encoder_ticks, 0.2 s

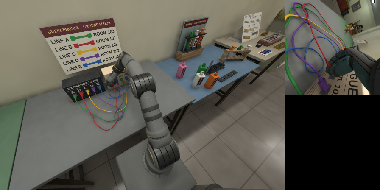R joints 6 42 -3 63 44 78 -127, 585 39 69, 29 6 -96, -20 98 0, 9, tips 13 28 104, 18 50 105, 4 50 105. Torso joints 450. Base. Camera 7 120 580, 57 -32 -75, -49 -87 0
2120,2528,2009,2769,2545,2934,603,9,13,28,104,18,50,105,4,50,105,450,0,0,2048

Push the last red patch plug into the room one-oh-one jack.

2119,2531,2009,2765,2545,2934,603,0,13,42,100,17,41,103,4,45,103,450,0,0,2048
